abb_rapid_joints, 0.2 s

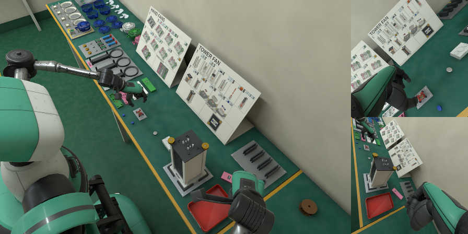R joints 82 85 -50 105 107 -79 -18, 455 -355 334, 1 0 -100, 77 64 0, 0, tips 21 44 80, 18 48 125, 6 43 75, -10 40 66, -22 39 59. L joints 98 85 -106 125 56 -47 43, 462 294 108, 1 0 -100, -99 16 -1, 27, tips 15 -17 124, 15 -76 126, 6 -43 74, -10 -40 66, -22 -39 60. Torso joints 247. Base. Camera 214 -474 985, 31 53 -79, 84 -55 -4
T_ROB_R: MoveAbsJ [81.9,85.5,-50.1,105.3,107.3,-78.7,-17.9], vmax, fine, tool0;
T_ROB_R: g_MoveTo 0.0;
T_ROB_R: Set_thumb [20.7,43.8,80.5];
T_ROB_R: Set_index [17.6,47.7,124.5];
T_ROB_R: Set_middle [5.9,43.4,74.8];
T_ROB_R: Set_ring [-9.9,40.2,66.4];
T_ROB_R: Set_little [-22.3,38.6,59.3];
T_ROB_L: MoveAbsJ [97.6,85.4,-105.9,124.7,55.8,-47.1,43.4], vmax, fine, tool0;
T_ROB_L: g_MoveTo 27.5;
T_ROB_L: Set_thumb [15.0,-17.4,124.3];
T_ROB_L: Set_index [15.4,-76.3,125.5];
T_ROB_L: Set_middle [6.2,-43.4,74.0];
T_ROB_L: Set_ring [-9.9,-40.3,66.0];
T_ROB_L: Set_little [-21.6,-39.1,59.8];
Set_torso [246.8];
Set_base [0.0,0.0,0.0];

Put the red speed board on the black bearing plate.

T_ROB_R: MoveAbsJ [81.9,85.5,-50.2,105.2,107.3,-78.7,-18.0], vmax, fine, tool0;
T_ROB_R: Set_thumb [21.0,44.2,80.9];
T_ROB_R: Set_index [17.5,47.7,124.8];
T_ROB_R: Set_middle [5.9,43.4,74.7];
T_ROB_R: Set_ring [-9.9,40.2,66.3];
T_ROB_R: Set_little [-22.3,38.6,59.2];
T_ROB_L: MoveAbsJ [94.7,85.7,-107.0,123.2,48.4,-46.9,52.8], vmax, fine, tool0;
T_ROB_L: g_MoveTo 27.8;
T_ROB_L: Set_thumb [15.1,-17.1,124.3];
T_ROB_L: Set_index [15.4,-76.5,125.6];
T_ROB_L: Set_middle [6.2,-43.5,74.1];
T_ROB_L: Set_ring [-9.9,-40.2,66.0];
T_ROB_L: Set_little [-21.2,-38.7,59.3];
